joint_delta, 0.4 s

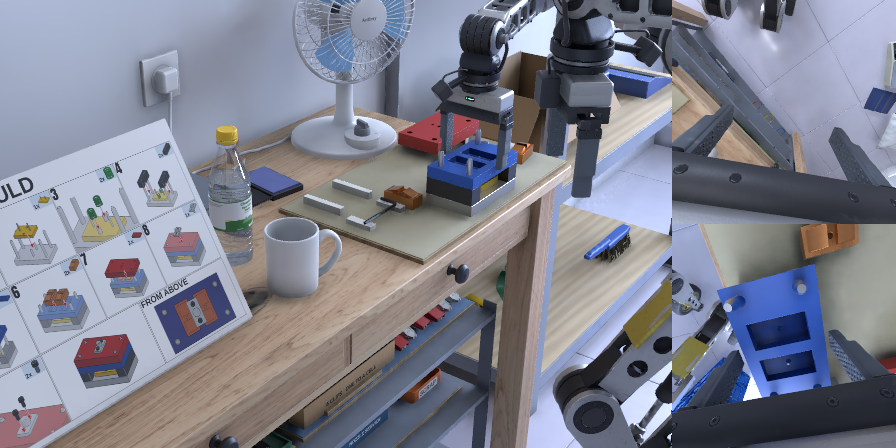R joints 96 70 -103 125 -92 83 7, 352 -272 88, 0 0 -100, 75 -66 0, 98. L joints -24 131 46 119 129 -84 52, 339 219 282, 0 0 -100, 0 100 0, 110. Torso joints 331. Base. Camera 668 1279 754, -5 -89 -46, -100 5 0

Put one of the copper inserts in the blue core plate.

R554406528368575549451478 L499500499500499501500500 T501 B500500500
